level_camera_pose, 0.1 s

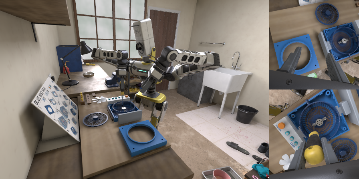R -76 299 838, 0 100 0, 11 0 -99, 32. L 52 232 619, -54 84 5, 9 0 100, 56. Base. Camera 514, 1 36 93, 100 -3 0
R481575459500600500511500401032 L513558405446584505509500600056 B500500500

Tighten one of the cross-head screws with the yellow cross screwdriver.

R481575460500600500557500418000
